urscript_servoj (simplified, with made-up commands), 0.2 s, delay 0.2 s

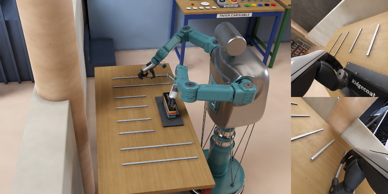R joints 89 70 -93 116 52 -58 58, 509 -322 85, 0 0 -100, 100 -1 0, 32, tips 15 14 109, 16 79 110, 6 43 74. L joints 99 -2 -99 100 79 -116 162, 402 13 110, 0 0 -100, -47 -88 0, 32, tips 16 -23 124, 21 -71 125, 4 -71 125. Torso joints 299. Base. Camera 819 1476 1333, -13 -78 -61, -99 15 2
right: servoj([1.5569, 1.2287, -1.6290, 2.0234, 0.9002, -1.0085, 1.0095])
right: rq_move(169)
right: set_thumb([0.015, 0.014, 0.109])
right: set_index([0.016, 0.079, 0.110])
right: set_middle([0.006, 0.043, 0.074])
left: servoj([1.7303, -0.0324, -1.7315, 1.7470, 1.3838, -2.0246, 2.8311])
left: rq_move(169)
left: set_thumb([0.016, -0.023, 0.124])
left: set_index([0.021, -0.071, 0.125])
left: set_middle([0.004, -0.071, 0.125])
set_torso([0.299])
set_base([0.000, 0.000, 0.0000])

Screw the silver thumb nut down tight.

right: servoj([1.5572, 1.2290, -1.6287, 2.0242, 0.9003, -1.0086, 1.0094])
right: set_index([0.015, 0.080, 0.110])
left: servoj([1.7314, -0.0316, -1.7320, 1.7500, 1.3827, -2.0242, 2.8277])
left: rq_move(194)
left: set_thumb([0.015, -0.027, 0.124])
left: set_index([0.021, -0.066, 0.125])
left: set_middle([0.004, -0.066, 0.125])
set_base([0.000, 0.000, -0.0001])
